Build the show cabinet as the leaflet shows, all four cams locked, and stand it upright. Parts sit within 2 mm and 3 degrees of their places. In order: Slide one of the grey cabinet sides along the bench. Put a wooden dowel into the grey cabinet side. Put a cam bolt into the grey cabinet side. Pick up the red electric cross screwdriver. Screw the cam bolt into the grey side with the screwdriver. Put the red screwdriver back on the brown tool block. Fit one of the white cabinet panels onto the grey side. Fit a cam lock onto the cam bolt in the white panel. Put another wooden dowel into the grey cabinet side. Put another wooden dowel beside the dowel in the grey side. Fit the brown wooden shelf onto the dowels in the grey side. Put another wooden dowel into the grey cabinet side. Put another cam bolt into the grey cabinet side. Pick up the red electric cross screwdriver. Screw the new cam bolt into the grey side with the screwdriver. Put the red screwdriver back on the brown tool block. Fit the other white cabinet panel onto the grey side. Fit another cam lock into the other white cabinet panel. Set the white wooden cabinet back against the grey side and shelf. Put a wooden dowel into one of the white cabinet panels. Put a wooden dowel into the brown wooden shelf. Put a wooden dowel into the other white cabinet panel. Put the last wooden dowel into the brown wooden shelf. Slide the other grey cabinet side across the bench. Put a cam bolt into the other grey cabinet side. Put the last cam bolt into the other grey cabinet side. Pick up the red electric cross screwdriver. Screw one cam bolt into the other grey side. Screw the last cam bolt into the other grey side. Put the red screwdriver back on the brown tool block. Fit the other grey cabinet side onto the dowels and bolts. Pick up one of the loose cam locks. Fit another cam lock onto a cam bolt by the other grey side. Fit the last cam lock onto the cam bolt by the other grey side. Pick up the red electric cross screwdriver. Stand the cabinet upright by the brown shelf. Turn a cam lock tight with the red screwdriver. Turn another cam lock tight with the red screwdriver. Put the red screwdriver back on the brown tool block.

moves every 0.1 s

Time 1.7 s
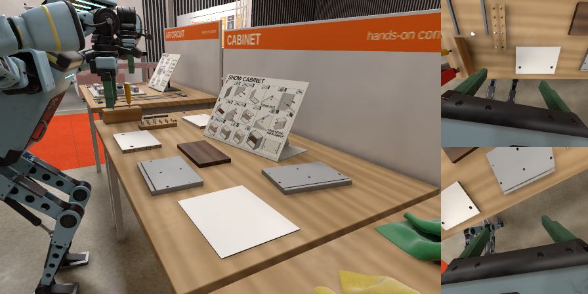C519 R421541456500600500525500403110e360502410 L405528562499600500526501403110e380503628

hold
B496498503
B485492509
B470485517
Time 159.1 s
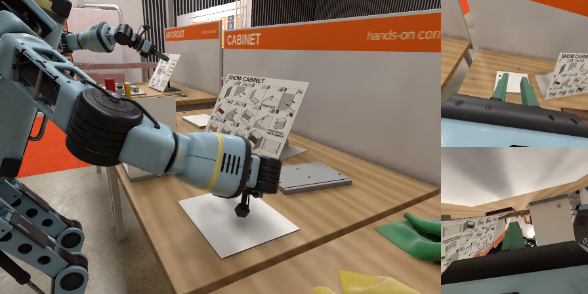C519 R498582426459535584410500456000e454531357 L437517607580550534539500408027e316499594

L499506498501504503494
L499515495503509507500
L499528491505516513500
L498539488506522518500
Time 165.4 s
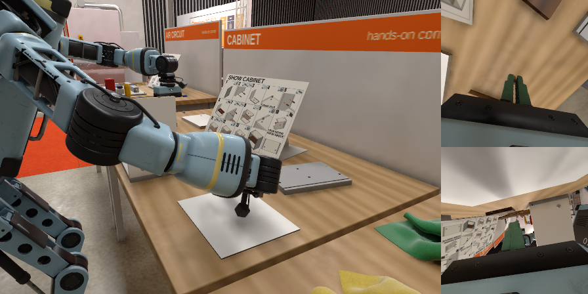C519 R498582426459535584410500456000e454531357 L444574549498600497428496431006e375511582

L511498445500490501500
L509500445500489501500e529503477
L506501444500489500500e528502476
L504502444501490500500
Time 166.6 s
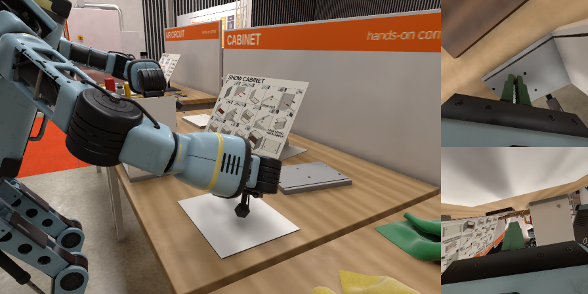C519 R498582426459535584410500456000e454531357 L445582479500600500467500406006e404522545

L495505478500495499500
L498503490
L499501497
hold
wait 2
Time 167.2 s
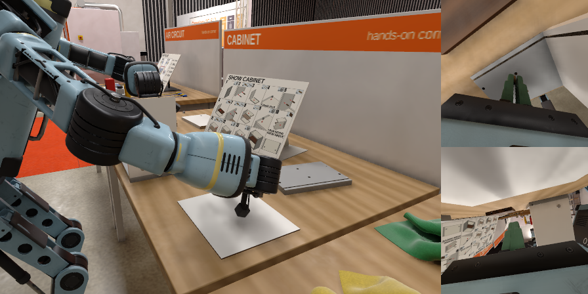C519 R498582426459535584410500456000e454531357 L443583473501600500471500404006e405523541

L500504499
L499508498500500501500
L499510498
L499509498
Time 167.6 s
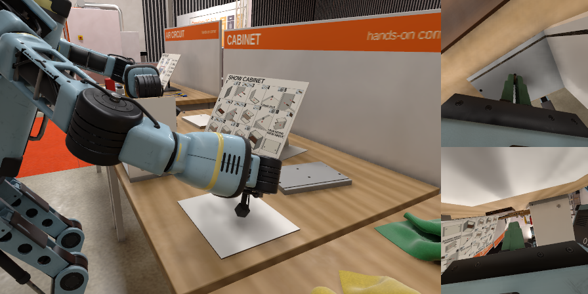C519 R498582426459535584410500456000e454531357 L443586473500600500471500404006e405525540

hold
hold
L500500500
hold
L500501500500500501500
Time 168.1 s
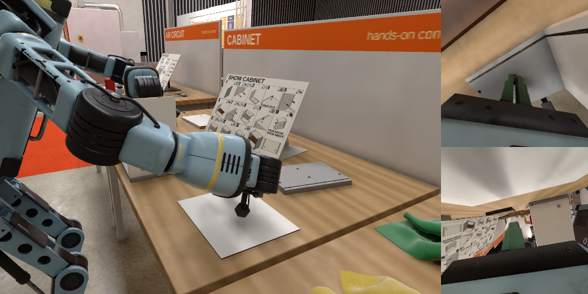C519 R498582426459535584410500456000e454531357 L443587472500600500471500404006e405525540

L500504500
L500508499
L499510499
L499510500
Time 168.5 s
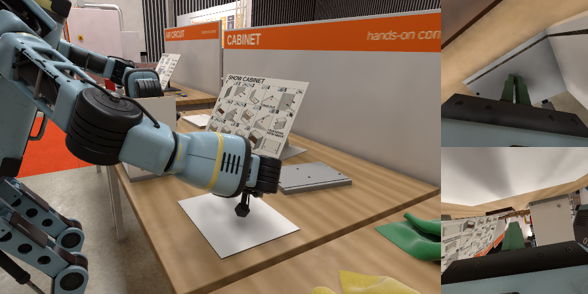C519 R498582426459535584410500456000e454531357 L443590472500600500471500404006e405527539

L499509500
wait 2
L499504500
L499502500
L499501500
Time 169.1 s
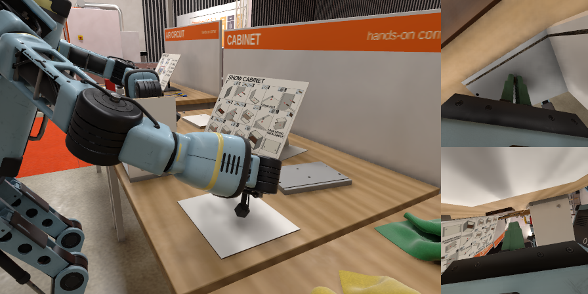C519 R498582426459535584410500456000e454531357 L443590472500600500471500404006e405527539

hold
hold
L499501500500500501515
L499501500500500501508
hold
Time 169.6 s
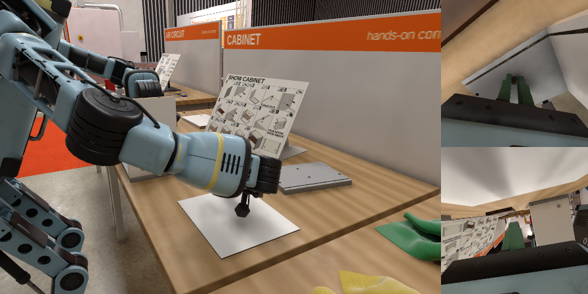C519 R498582426459535584410500456000e454531357 L443590472499600500471500404014e405527539

hold
L500496500
L498489501
L498488501
hold
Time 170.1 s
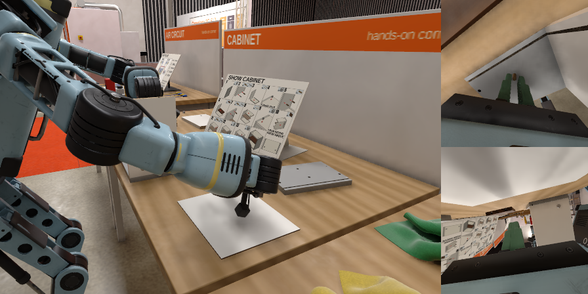C519 R498582426459535584410500456000e454531357 L442587472499600500471500404014e405526540

L500499500
hold
hold
L500500500500500500486
hold
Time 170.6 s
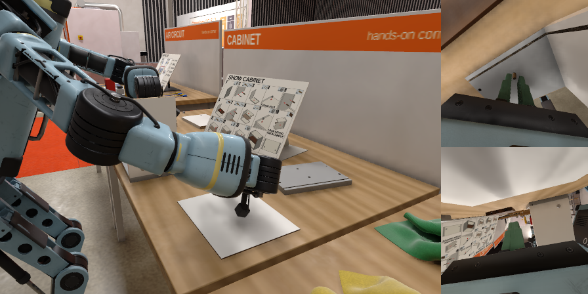C519 R498582426459535584410500456000e454531357 L442587472499600500471500404009e405526540

hold
hold
L500505500
L499514500
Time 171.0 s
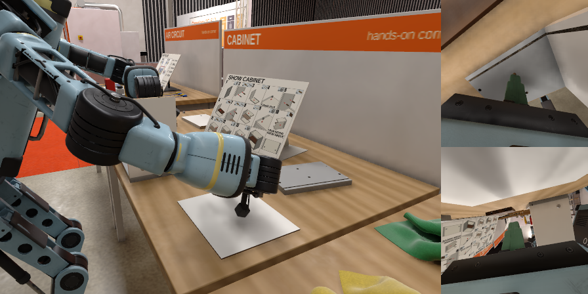C519 R498582426459535584410500456000e454531357 L442587472499600500471500404000e405526540

L499516500
hold
L499514500
hold
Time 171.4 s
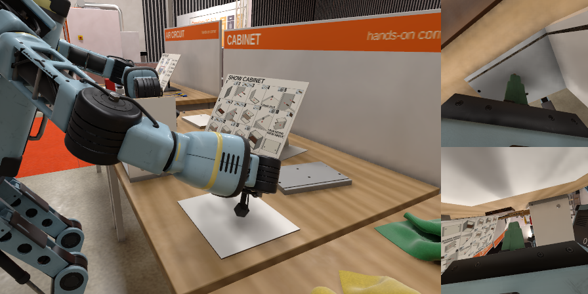C519 R497582426459535584410500456000e454531357 L442588472499600500471500404000e405526540

hold
L499509500499500500520
L499503500
L499491502500499501500e502492505
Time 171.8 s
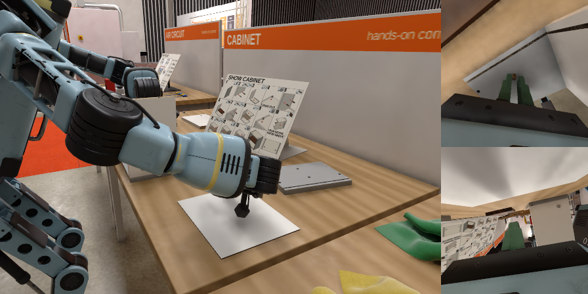C519 R498582426459535584410500456000e454531357 L442588472499600499471499404020e404527540

L499475507500498501500
L495469519499496500500
L491473532498494501500
L489481543497492502500
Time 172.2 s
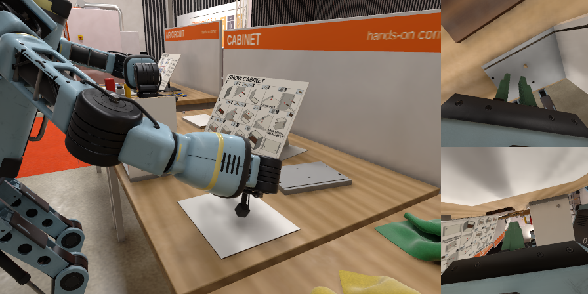C519 R498582426459535584410500456000e454531357 L440577480498600498476498403020e403521549

L488487550497490502500
L487494553498489502500
L486498553498489501500e466495542
L486501554498489501500
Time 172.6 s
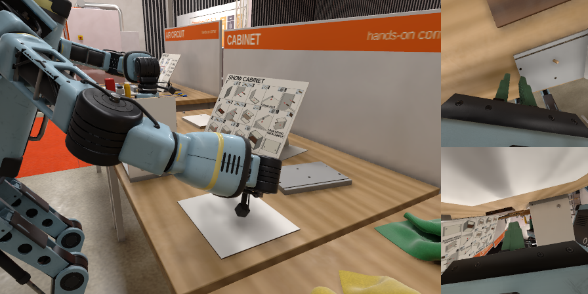C519 R498581426459535584410500456000e454531357 L433574505497600493494493400020e389520568

L487501555499489501500
L487502554499489501500
L487501554499489501500
L486501555500489501500
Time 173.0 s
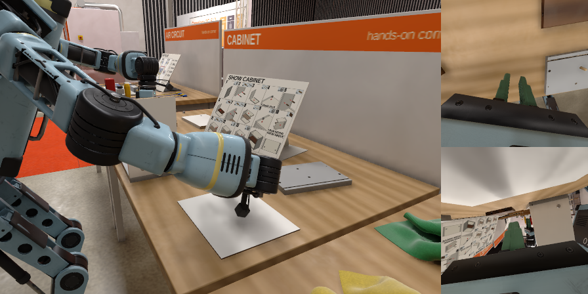C519 R498582426459535584410500456000e454531357 L427574529497600491511491401020e372519582

L486501555501490501500e461490523
L487502554501490500500e463489519
L488501555501489500500
L487502555502489500500
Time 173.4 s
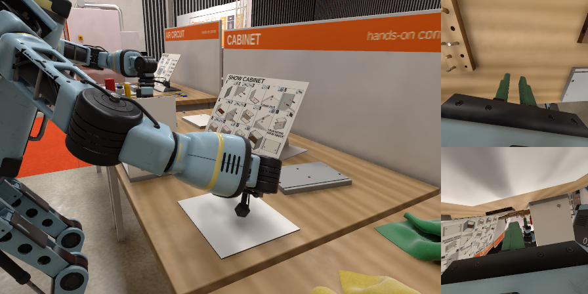C519 R498582426459535584410500456000e454531357 L422575549498600492524493403020e355515590

L487503555502490500500
L487505555503490500500
L487507554503490500500
L488511551503491500500
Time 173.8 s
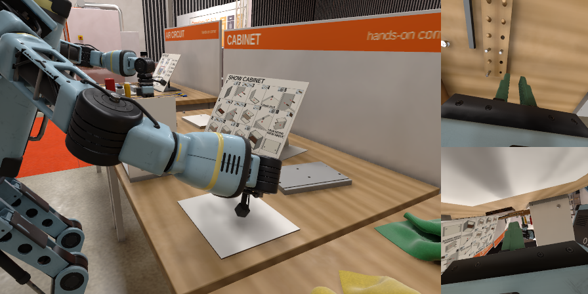C519 R498582426459535584410500456000e454531357 L416577573499600495539496408020e342513593

L489514547504492500500e483495503
L492512535503494500500
L495508522502496500500
L498504510
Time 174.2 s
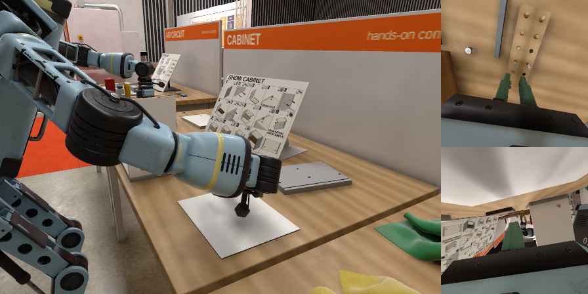C519 R498582426459535584410500456000e454531357 L412582589499600499547499412020e337512594

hold
hold
L500500500
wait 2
L500509500
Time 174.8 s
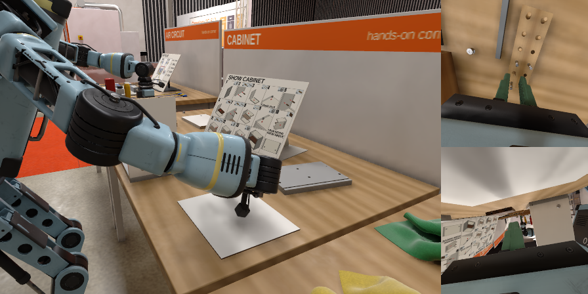C519 R498582426459535584410500456000e454531357 L412582589500600500547500412020e337512594

L500518501501500499500
L500521501
L500517500
L500509499
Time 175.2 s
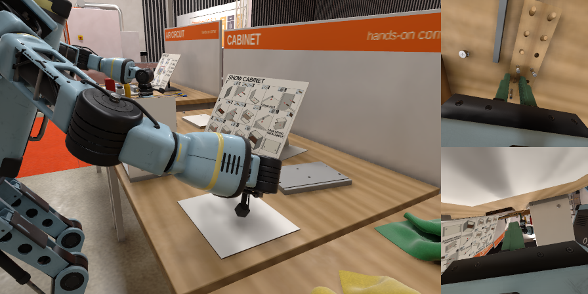C519 R498582426459535584410500456000e454531357 L412590590500600500547500412020e337515593

L500503499
hold
hold
L500502500
L500503501
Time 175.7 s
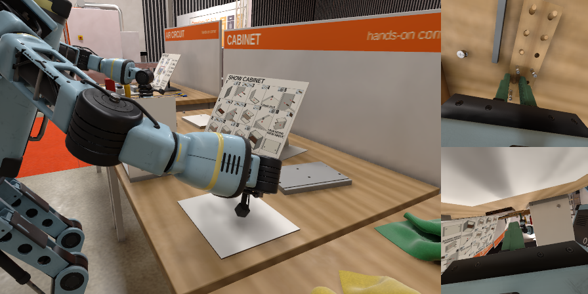C519 R498582426459535584410500456000e454531357 L412590589500600500547500412020e337515593

hold
hold
hold
L500500499499500500480
hold
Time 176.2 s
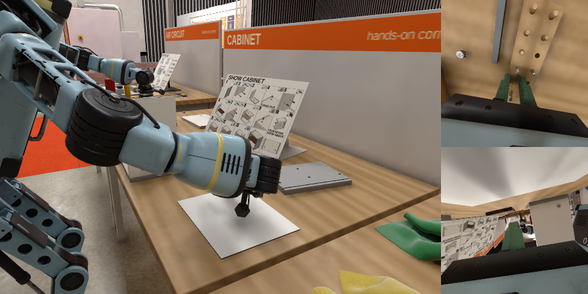C519 R498582426459535584410500456000e454531357 L412591589500600500547500412020e337515593

hold
hold
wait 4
L500496500
L500490500
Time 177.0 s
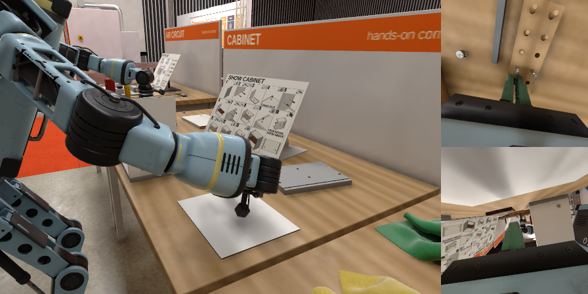C519 R498582426459535584410500456000e454531357 L412590589500600499547499412006e337515593

L500480499
L500473496500501501500
L502470487500503501500
L503469476500504500500
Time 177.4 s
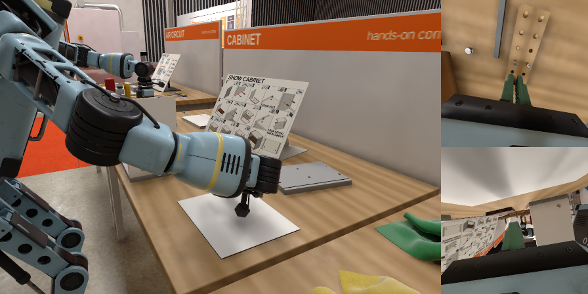C519 R498582426459535584410500456000e454531357 L412582588500600500546500411006e337512594

L504472464500506500500
L506475455500508500500e514493500
L507483449500510500500e521496498
L507490447500510500500
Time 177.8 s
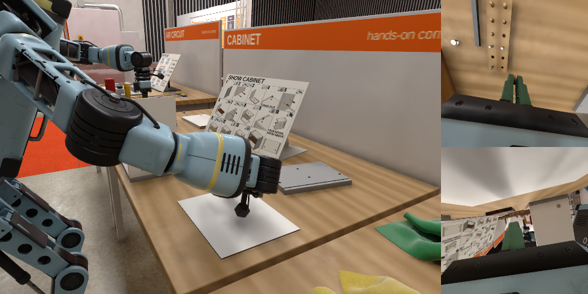C519 R498582426459535584410500456000e454531357 L415569569501600500535500406006e342509594

L506497445500510501500
L507500445499510501500
L507501445499510500500
L507502445500510500500e537507486
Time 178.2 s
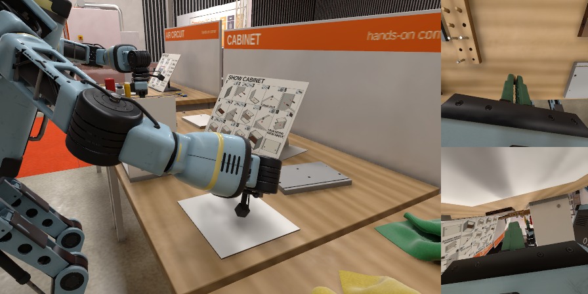C519 R498582426459535584410500456000e454531357 L418568548500600500523500403006e355513590

L507502444500510500500e540506483
L508501444500510500500e541508480
L507502444499510500500e541509476
L507502445499510500500
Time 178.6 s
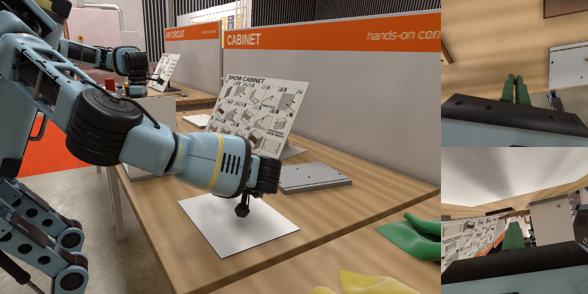C519 R498582426459535584410500456000e454531357 L422569521500600500506500400006e373516582

L507502445500511500500
L506502445500510500500
L507503445500510500500
L507506445499510500500
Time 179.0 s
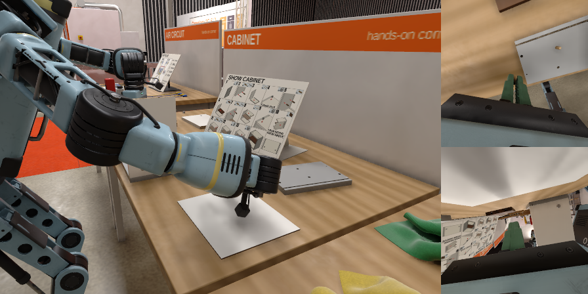C519 R498582426459535584410500456000e454531357 L425570497499600500491500400006e391520566

L507511446499510500500e530506458
L506516449500509499500
L506521454500508499500
L505525459499508500500
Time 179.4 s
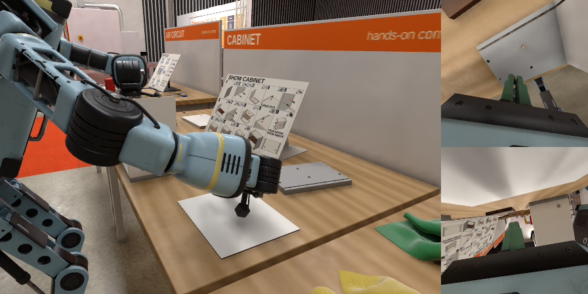C519 R498582426459535584410500456000e454531357 L428575478500600500478500402006e402524548

L504521470499506500500
L503514482
L501506492500501499500
L500502498500501500500
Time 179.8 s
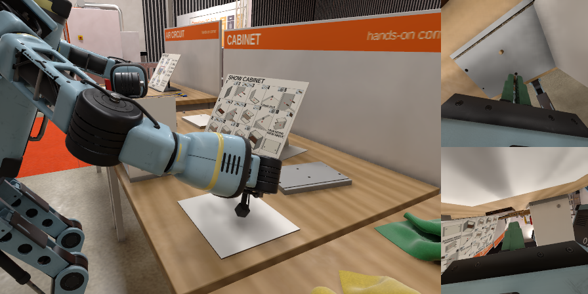C519 R498582426459535584410500456000e454531357 L429583466500600500472500404006e404527540

hold
hold
hold
L499503499
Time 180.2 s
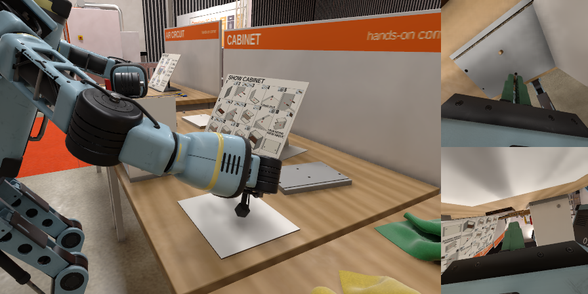C519 R498582426459535584410500456000e454531357 L429583466499600499471499404006e404527540

L499507498
L499509497499500499500
L499508497
L499505499
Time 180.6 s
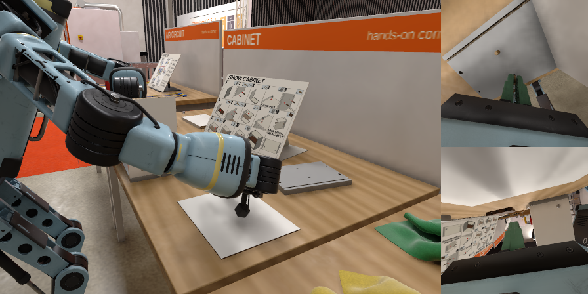C519 R498582426459535584410500456000e454531357 L429587465500600499471499404006e404529539

hold
hold
hold
L500504500
L500508499
